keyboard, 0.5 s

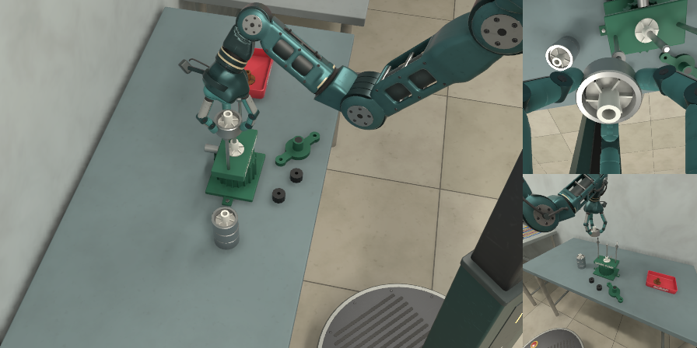R -72 1072 969, -1 100 0, 81 0 59, 53, tips 0 -35 152, 29 17 152, -31 18 152. Base. Camera 1363, 0 79 61, 100 0 0

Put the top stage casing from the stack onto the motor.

> d6 f18 w67 q10 x15
